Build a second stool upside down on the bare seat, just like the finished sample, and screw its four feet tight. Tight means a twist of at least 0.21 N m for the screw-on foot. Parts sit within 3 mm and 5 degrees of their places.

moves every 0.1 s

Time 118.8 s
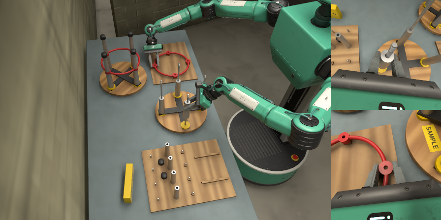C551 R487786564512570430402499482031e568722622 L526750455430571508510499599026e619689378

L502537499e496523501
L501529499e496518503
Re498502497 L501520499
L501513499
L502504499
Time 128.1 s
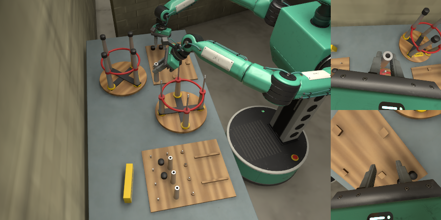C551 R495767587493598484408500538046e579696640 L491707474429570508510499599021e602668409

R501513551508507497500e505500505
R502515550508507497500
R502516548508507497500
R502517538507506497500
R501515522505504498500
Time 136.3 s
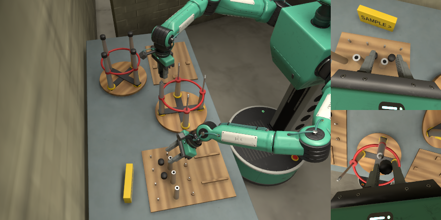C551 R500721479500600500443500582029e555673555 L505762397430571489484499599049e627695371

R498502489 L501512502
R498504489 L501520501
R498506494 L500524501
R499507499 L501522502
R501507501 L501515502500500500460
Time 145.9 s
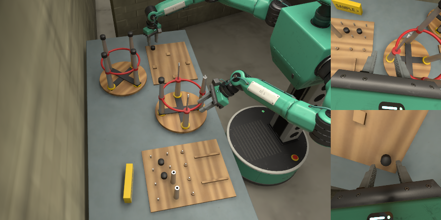C551 R483779611499600499424499435047e572702632 L540736443430571497494499600042e632674371

L480513456500497500500
L480514456500497500500
L481513455500496501500
L481513456500496501500
L481513455500496500500
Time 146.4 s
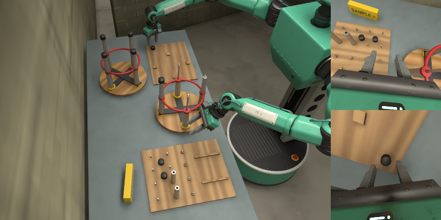C551 R483779611499600499424499435047e572702632 L527744419430571492488499599045e637680367

L481512456500496500500
L481513456500497501500e497508500
L481514456500497501503
L481513456499496501500
L482515458499496500500
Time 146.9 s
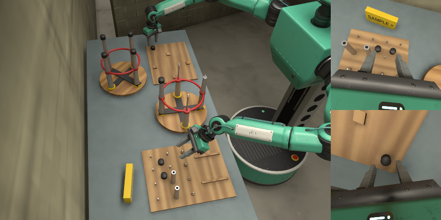C551 R483779610499600499424499435047e572702632 L515752394431571487481499598048e636685366

L483517461500496500500
L486518467500497501500
L492516479500498501500
R501498500 L497512490500498500500
L499504497
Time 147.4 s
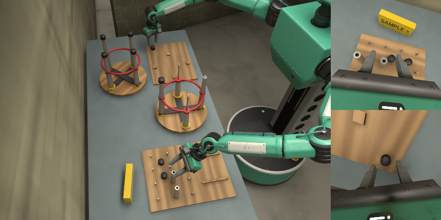C551 R483779610499600499424499435047e572702632 L508761380432571484476499597048e632691368

hold
hold
L502499500
hold
hold
L501504500
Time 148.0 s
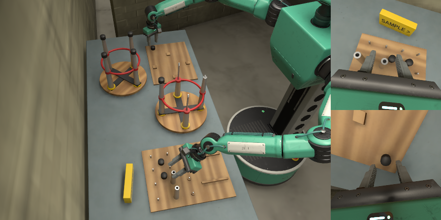C551 R483779611499600499424499435047e572702632 L508762380432571483475499597048e632691368

L501511500
L501520500
L501525500
L502524499e494512504
L502517499e494508504
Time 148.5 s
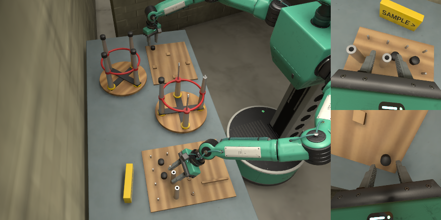C551 R483779610499600499424499435047e572702632 L508773380432571483475499597048e630696369

L502508500
L501502501
hold
L501499500500500501460
L501499500500500501460
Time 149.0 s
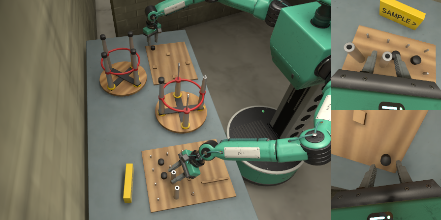C551 R483779611499600499424499435047e572702632 L508775380431571483475499597031e629697369

L502499500500500500460
L502499500500500500479
hold
L501493500
L501484500
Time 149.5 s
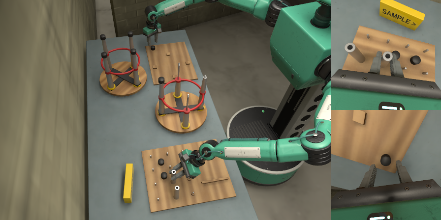C551 R483779611499600499424499435047e572702632 L508773380431571483475499597021e630697369

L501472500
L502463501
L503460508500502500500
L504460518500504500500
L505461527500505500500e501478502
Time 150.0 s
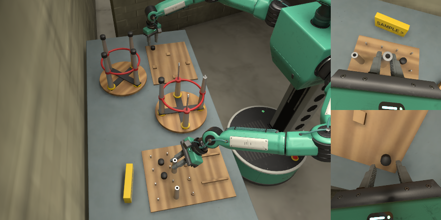C551 R483779611499600499424499435047e572702632 L509753385430570486479499598021e633688367

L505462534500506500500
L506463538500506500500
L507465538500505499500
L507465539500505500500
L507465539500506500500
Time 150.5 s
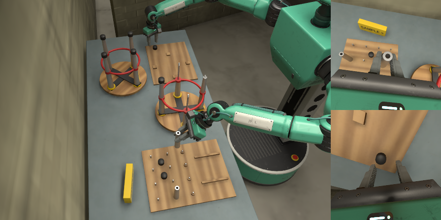C551 R483779611499600499424499435047e572702632 L513734406429571493490500599021e634677369

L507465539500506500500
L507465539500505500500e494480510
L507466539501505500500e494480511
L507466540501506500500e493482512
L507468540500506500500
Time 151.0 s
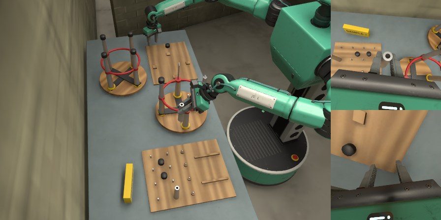C551 R483779611499600499424499435047e572702632 L516715428429571501500499600021e632666374

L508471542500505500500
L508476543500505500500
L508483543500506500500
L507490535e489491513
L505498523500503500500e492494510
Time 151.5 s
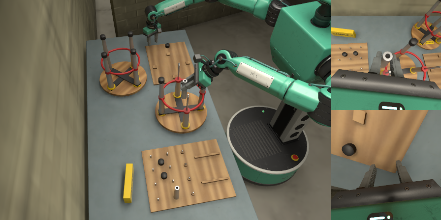C551 R483779611499600499424499435047e572702632 L520706450430571506509500600021e627659381

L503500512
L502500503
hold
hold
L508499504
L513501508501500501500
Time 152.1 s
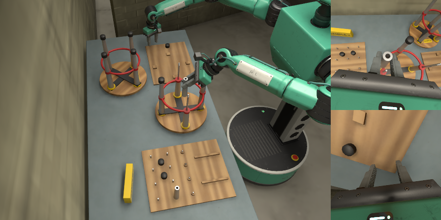C551 R483779611499600499424499435047e572702632 L522707452430571507510500599021e627658382

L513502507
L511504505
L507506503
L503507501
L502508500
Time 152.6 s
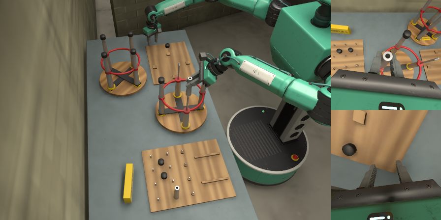C551 R483779611499600499424499435047e572702632 L526710455430571508510499599021e627659382

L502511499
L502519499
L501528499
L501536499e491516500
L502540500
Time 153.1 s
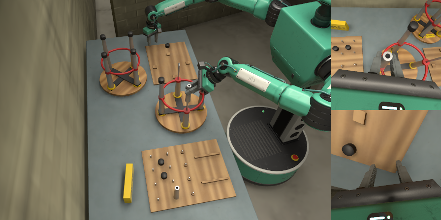C551 R483779611499600499424499435047e572702632 L526723455430571508510499599021e624665381

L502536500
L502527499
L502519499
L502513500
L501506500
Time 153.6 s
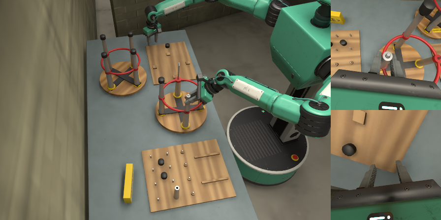C551 R483779611499600499424499435047e572702632 L526737455430571508510499599021e621673380

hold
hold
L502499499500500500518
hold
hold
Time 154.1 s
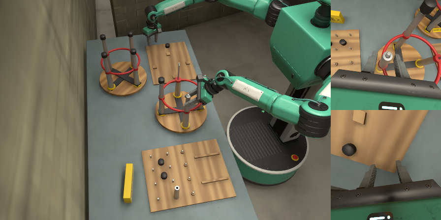C551 R483779611499600499424499435047e572702632 L526738455430571508510499599039e621673380

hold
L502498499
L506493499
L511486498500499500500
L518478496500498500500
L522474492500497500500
